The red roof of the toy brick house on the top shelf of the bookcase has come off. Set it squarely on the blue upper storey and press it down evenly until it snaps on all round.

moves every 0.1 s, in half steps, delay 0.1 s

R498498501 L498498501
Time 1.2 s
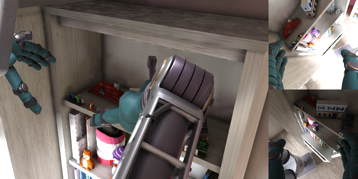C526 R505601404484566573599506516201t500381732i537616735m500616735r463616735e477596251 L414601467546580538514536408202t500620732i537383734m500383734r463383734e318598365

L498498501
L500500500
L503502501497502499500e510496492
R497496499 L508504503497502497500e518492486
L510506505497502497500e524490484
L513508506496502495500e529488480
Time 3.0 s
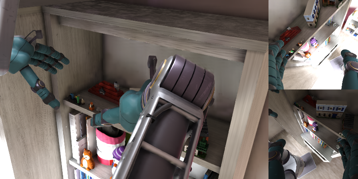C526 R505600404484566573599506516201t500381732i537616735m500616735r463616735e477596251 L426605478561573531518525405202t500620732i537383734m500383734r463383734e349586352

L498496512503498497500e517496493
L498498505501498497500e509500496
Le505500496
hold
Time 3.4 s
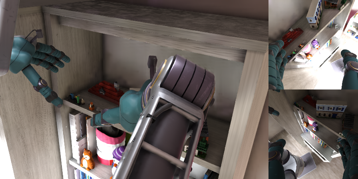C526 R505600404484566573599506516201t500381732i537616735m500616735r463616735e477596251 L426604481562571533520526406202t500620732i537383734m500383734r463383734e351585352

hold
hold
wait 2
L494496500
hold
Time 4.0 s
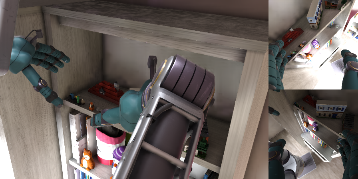C526 R505600404484566573599507516201t500381732i537616735m500616735r463616735e477596251 L426604481562571533520526406202t500620732i537383734m500383734r463383734e351585351

hold
L496498500
hold
Lt500498500i500502500m500502500r500502500
R501500491 L500500504501500497500t500493500i500507500m500507500r500507500
R506502483 L503506512503500492500t500488500i500512500m500512500r500512500
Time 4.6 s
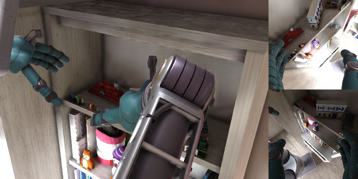C526 R505600404484566573599507516201t500381732i537616735m500616735r463616735e477596251 L426604481562571533521526406202t500618732i537385735m500385735r463385735e351585351

R511502472 L505514519507498486500t500489500i500511500m500511500r500511500
R512502465 L509520529512498480500t500491500i500511500m500511500r500511500
R514504460 L514526535514496475500t500493500i500511500m500511500r500511500
R515506462 L518532545514492471500t500494500i500511500m500511500r500511500
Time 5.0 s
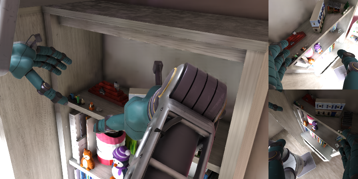C526 R509602396484566574599506516201t500381732i537616735m500616735r463616735e477599247 L430608487571559539525530408173t500604732i537402735m500402735r463402735e345589350

R514504464e503518481 L519534548516486470500t500494500i500511500m500511500r500511500
R515504466 L517534549514482471500t500493500i500510500m500510500r500510500
R516506464 L516534547513480473500t500492500i500504500m500504500r500504500
R518506463 L515532548511476474500t500491499i500504500m500504500r500504500
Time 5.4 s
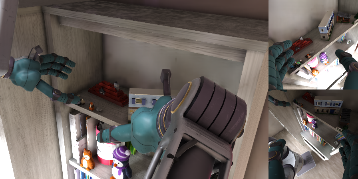C526 R512603389484566574599506516201t500381732i537616735m500616735r463616735e477602244 L434615497576542549538532413155t500597733i537414735m500414735r463414735e338593348

R516504464 L512532547510474477500t500491499i500502500m500502500r500502500
R516504464 L511532545508472477500t500498500i500504500m500504500r500504500
R515504466e503514486 L513530549507474480500t500502500i500501500m500501500r500501500
R514504469e506514487 L514528552507476484500t500498500
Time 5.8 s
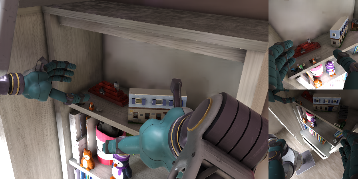C526 R517605380484566574599506516201t500381732i537616735m500616735r463616735e476607239 L438622509571523566560529425145t500590732i537417735m500417735r463417735e325598353

R512504471 L518524555504480488500t500490500i500504500m500504500r500504500
R511504474 L519522555502484493500t500496500i500499500m500499500r500499500
R511504474 L520520557500490496500i500499500m500499500r500499500
R514504469 L525516559501494497500e466496616
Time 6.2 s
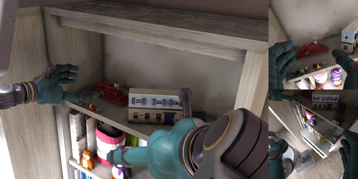C526 R519606374484566574599506516201t500381732i537616735m500616735r463616735e476609237 L442626519565518574569526433139t500585732i537418735m500418735r463418735e314600369

R516504464 L529516564
R518504463 L530514566
R518504465e503512490 L530514566
R514504469e505512491 L529512562499496498500
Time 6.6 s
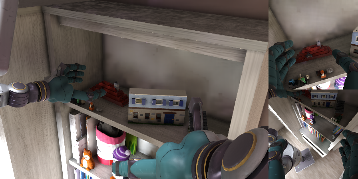C526 R523607367484566574599506516201t500381732i537616735m500616735r463616735e476612234 L448630533565517574570526433141t500586732i537417735m500417735r463417735e309599394

R508502476 L526510556
R503500486 L519506542
L508504527
L501500513
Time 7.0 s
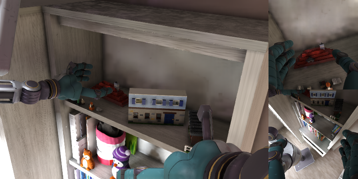C526 R526608363484566574599507516201t500381732i537616735m500616735r463616735e476614232 L454633544564517575571525434141t500586732i537417735m500417735r463417735e311597413

hold
hold
L497498497
hold
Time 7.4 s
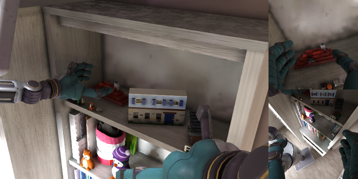C526 R526608362484566573599506516201t500381732i537616735m500616735r463616735e476614232 L454633545564517575571525434141t500586732i537417735m500417735r463417735e311597414

hold
R496496500
R494494500
hold
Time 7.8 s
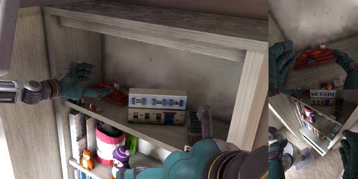C526 R526608363484566573599507516201t500381732i537616735m500616735r463616735e476614232 L455633545564517575571526434141t500586732i537417735m500417735r463417735e311597414

hold
hold
hold
L505500507
L516502518
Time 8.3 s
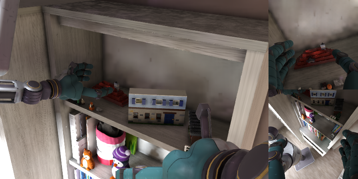C526 R525608363484566573599506516201t500381732i537616735m500616735r463616735e476613233 L454633545564517575571525434141t500586732i537417735m500417735r463417735e311597414

L527508530501502502500
L534512538t500498500i500502500m500502500r500502500
L535514540t500496500i500505500m500504500r500504500
L531514535m500505500r500505500
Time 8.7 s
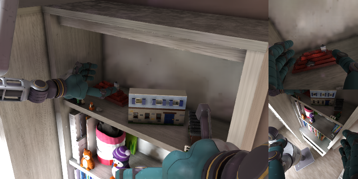C526 R525608363484566573599506516201t500381732i537616735m500616735r463616735e476614232 L460635551564517575570526434140t500586732i537417735m500417735r463417735e315595424

L522514530t500500499i500499500m500499500r500499500
L516512524t500496500i500501500m500502500r500502500
L513510516t500501500
L509506512t500498500m500502500r500502500
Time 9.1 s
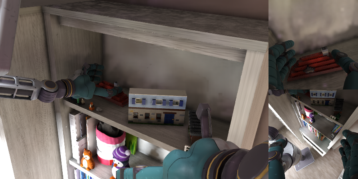C526 R525608363484566573599506516201t500381732i537616735m500616735r463616735e476614232 L467639559564517575570526434133t500582732i537420735m500420735r463420735e321595436

L505504507t500490500i500506500m500505500r500505500
Lt500498500i500501500m500501500r500501500
Lt500501500r500499500
Lt500502500i500503500m500503500r500503500
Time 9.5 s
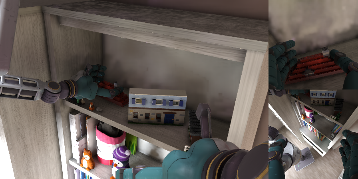C526 R525608363484566573599506516201t500381732i537616735m500616735r463616735e476614232 L468640561564517575570526434125t500577732i537424735m500424735r463424735e322595438

Lt500495500i500509500m500509500r500509500
L497496497t500489500i500512500m500512500r500512500
Lt500489500i500512500m500512500r500499500
Lt500503500i500499500m500499500r500500499
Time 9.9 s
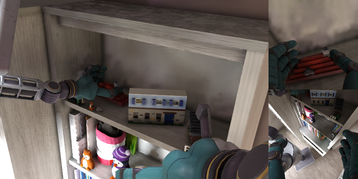C526 R525608363484566573599506516201t500381732i537616735m500616735r463616735e476613232 L468640561564517575570526434116t500575732i537431735m500431735r463428735e322595437

Lt500498500i500499500m500499500r500505500
Lt500491500i500503500m500503500r500511500
Lt500483499i500508499m500508499r500512500
hold
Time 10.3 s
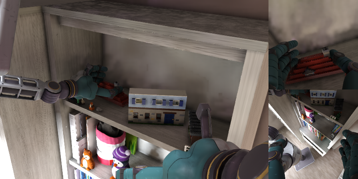C526 R525608363484566573599507516201t500381732i537616735m500616735r463616735e476613232 L468640561564517575570527434111t500574732i537434735m500434735r463428734e322594437

Lt500480498i500509499m500509499r500517499
Li500508500m500508500r500521499
Lt500482498i500507500m500507500r500523499
Lt500482498i500505500m500505500r500524499
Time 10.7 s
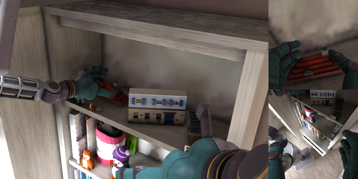C526 R525608363484566573599507516201t500381732i537616735m500616735r463616735e476613232 L468640560564517575570527434095t500569732i537445734m500445734r463426734e322594437

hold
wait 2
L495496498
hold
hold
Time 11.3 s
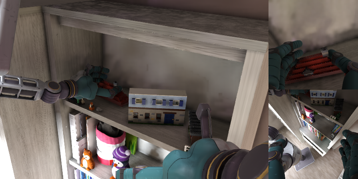C526 R526608363484566573599507516201t500381732i537616735m500616735r463616735e476613232 L468640560564517575570527434090t500568732i537449734m500449734r463425735e322594437

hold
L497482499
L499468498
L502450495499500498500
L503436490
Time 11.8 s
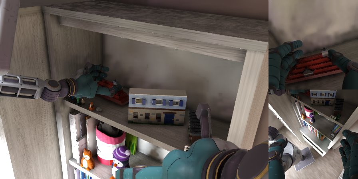C526 R525608363484566573599506516201t500381732i537616735m500616735r463616735e476613232 L468637561564517575570526434090t500568732i537449734m500449734r463425735e323593435

L504424488503500497500t500480498i500505500m500505500r500521499
L501422487505500496500t500504502i500493501m500493501r500498501e502492478
L497422488508500493500t500510502i500491501m500491501r500493501e489504489
L493436492508500493500e484510498
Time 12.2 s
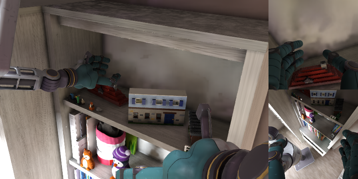C526 R526608362484566573599507516201t500381732i537616735m500616735r463616735e476613232 L469623559564516575571526434072t500551730i537450734m500450734r463449734e325589428

L490466497506500493500e485512506
L494490500503500497500e489510511
Lr500499500
hold
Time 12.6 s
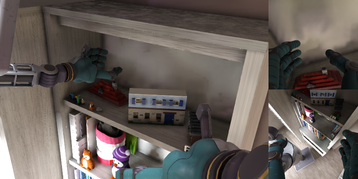C526 R525608363484566573599507516201t500381732i537616735m500616735r463616735e476613232 L469614558564511576572526435090t500561732i537442735m500442735r463442735e324590427

hold
hold
L495508498501500502500t500504500i500496500m500496500r500496500
L494524500501500504500t500509500i500490500m500490500r500491500
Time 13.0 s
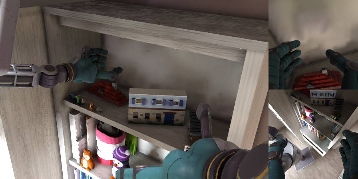C526 R525608363484566573599507516201t500381732i537616735m500616735r463616735e476613232 L469615558565510576572526435091t500561732i537442735m500442735r463442735e323591428

L495538504502500506500t500512500i500488500m500488500r500488500
L493548505505500507500m500491500
L493552505503500507500
L493552503503500507500
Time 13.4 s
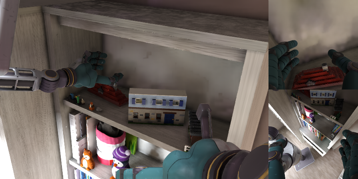C526 R526608363484566573599506516201t500381732i537616735m500616735r463616735e476613232 L469622559564511576570530436112t500571732i537431735m500431735r463431735e322592431

L494548502503500507500
L494544500503498507500
L494534500
L496524500499500503500
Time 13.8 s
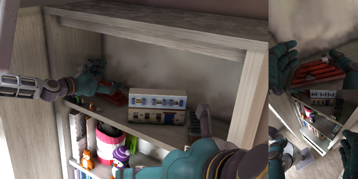C526 R525608363484566573599506516201t500381732i537616735m500616735r463616735e476613232 L468635560563512577569536437115t500573732i537430735m500429735r463429735e322595436

L497520499
L497518499
L496510500
hold
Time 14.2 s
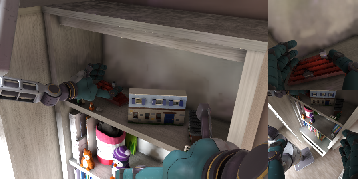C526 R525608363484566573599506516201t500381732i537616735m500616735r463616735e476613232 L468639560563513576569536437116t500573732i537430735m500429735r463429735e321595438

hold
Lt500497500i500503500m500502500r500503500
Lt500492500i500508500m500508500r500508500
Lt500488500i500512500m500512500r500512500
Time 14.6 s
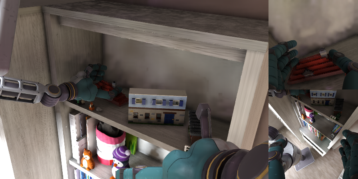C526 R525608363484566573599506516201t500381732i537616735m500616735r463616735e476613232 L468639560563513576569536437114t500572732i537431735m500430735r463430735e322595438

Lt500488500i500512500m500512500r500512500
Lt500488500i500512500m500512500r500499500
Lt500501500i500512500m500512500
Lt500496499i500500499m500500499r500504499
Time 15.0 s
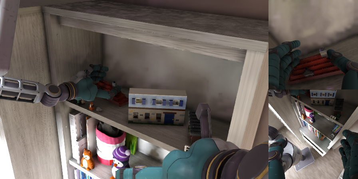C526 R525608363484566573599506516201t500381732i537616735m500616735r463616735e476613232 L468639560563513576568537437093t500564732i537444735m500443735r463434735e322595438

Lt500488498i500501499m500501499r500513499
Lt500478496i500505498m500505498r500517498
Lt500476496i500508499m500508499r500518499
Lt500475496i500510499m500510499r500523499
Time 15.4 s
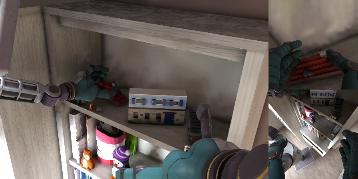C526 R525608363484566573599507516201t500381732i537616735m500616735r463616735e476613232 L468639560563513576568537437084t500561732i537449734m500449734r463432734e322595438

Lt500477496i500508499m500508499r500527498
Lt500478496i500507499m500507499r500530497
Lt500478496r500532497
hold
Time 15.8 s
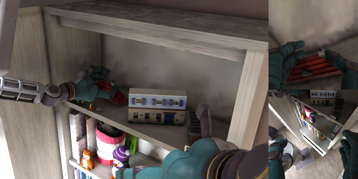C526 R525608363484566573599506516201t500381732i537616735m500616735r463616735e476613232 L468639560563513576568537437069t500556731i537460732m500459732r463429735e322595438

L497494497
L497486497
L497476497
L498466494
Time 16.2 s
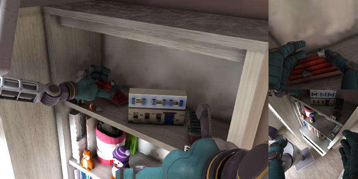C526 R525608363484566573599507516201t500381732i537616735m500616735r463616735e476613232 L468638560563513576569536437067t500556731i537462732m500461732r463429735e322594437

L500460489
L504450483
L509440475e510484470
L507430474506500498500
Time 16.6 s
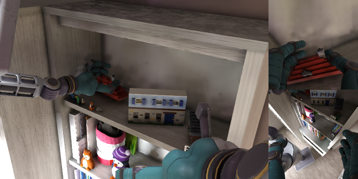C526 R525608363484566573599506516201t500381732i537616735m500616735r463616735e476613232 L469630558563514576569536437067t500556731i537462732m500461732r463429735e323592432

L500424478509500494500
L492422486510500492500
L489422489512500491500
L487424490512500491500
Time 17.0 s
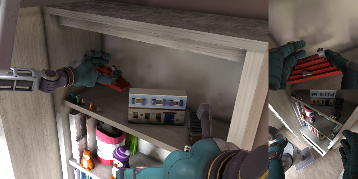C526 R526608363484566573599507516201t500381732i537616735m500616735r463616735e476613232 L469614554563508577570536439067t500556731i537462732m500461732r463429735e323591426

L489426489512500491500
L498432484512500491500
L510444477510500492500
L525466466506498493500
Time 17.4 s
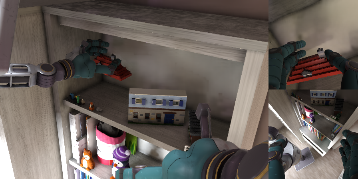C526 R525608363484566573599507516201t500381732i537616735m500616735r463616735e476613232 L469600551563499577572537441067t500556731i537462732m500461732r463429735e320592425

L540484459503494497500e523486508
L556494450501486497500
L568494443499478496500
L578494437499474496500
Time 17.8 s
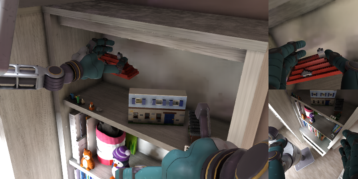C526 R525608363484566573599506516201t500381732i537616735m500616735r463616735e476613233 L478597543558496582577535447066t500556731i537462732m500461732r463429735e325589425

L583496433499472496500
L582496435499472496500
L580496436499472496500
L577496440499472496500
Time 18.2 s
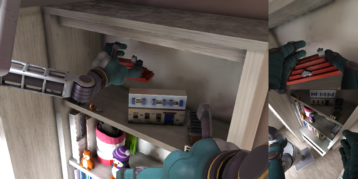C526 R526608363484566573599506515201t500381732i537616735m500616735r463616735e476613232 L495597530539498592588532464066t500556731i537462732m500461732r463428735e349579431

L575496445499474498500
L575500449501476502500
L575502451500476504500
L576504453500476504500
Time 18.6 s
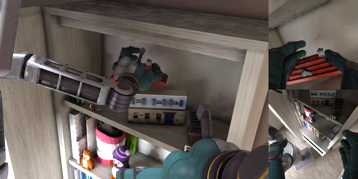C526 R526608362484566573599506515201t500381732i537616735m500616735r463616735e476614232 L513597517517500599593532484066t500556731i537462732m500461732r463428735e389574437

L576504453502478506500
L567504458502480506500e636516485
L559502464501484504500
L541500473501488504500
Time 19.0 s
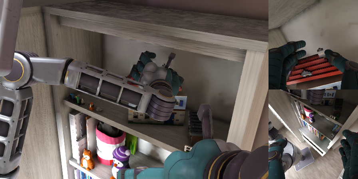C526 R526608362484566573599506515201t500381732i537616735m500616735r463616735e475614232 L527599508502502600593536497066t500556731i537462732m500461732r463428735e412576436

L523500482503494503500
L506498493
L494496500502502499500
hold
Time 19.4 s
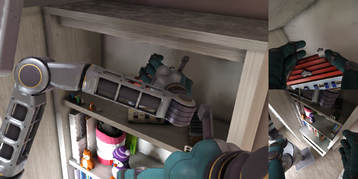C526 R526608362484566573599507516201t500381732i537616735m500616735r463616735e475614232 L533599504497502600593537502066t500556731i537462732m500461732r463428735e426579433

L494496502
hold
L501500497498500501500
L501504497494500502500
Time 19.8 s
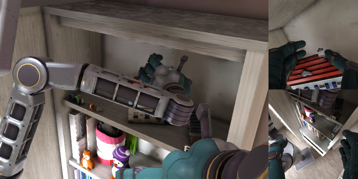C526 R526608362484566573599506516201t500381732i537616735m500616735r463616735e476613232 L533599505497502600593537502066t500556731i537462732m500461732r463428735e425579433

L501506497493500503500
L497506499493500503500
L496506501494500502500
L495508504
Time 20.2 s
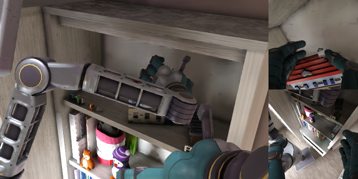C526 R526608362484566573599507516201t500381732i537616735m500616735r463616735e476613232 L534602504497507600592539500066t500556731i537462732m500461732r463428735e426579433

L496506506
L497504508
L496508506
L495512504
